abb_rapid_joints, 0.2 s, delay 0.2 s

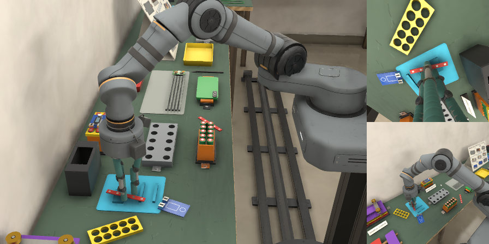R joints 14 -47 51 79 -15 58 -89, 586 203 33, 0 0 -100, 96 27 0, 19. Torso joints 722. Base. Camera 388 1011 762, 6 -84 -54, -100 -7 0
MoveAbsJ [14.5,-47.4,51.1,79.3,-15.4,58.0,-88.6], vmax, fine, tool0;
g_MoveTo 19.4;
Set_torso [722.3];
Set_base [0.0,0.0,0.0];

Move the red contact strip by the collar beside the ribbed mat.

MoveAbsJ [14.9,-48.2,51.8,80.2,-14.8,55.9,-87.6], vmax, fine, tool0;
g_MoveTo 0.0;
Set_base [0.0,-0.1,0.0];
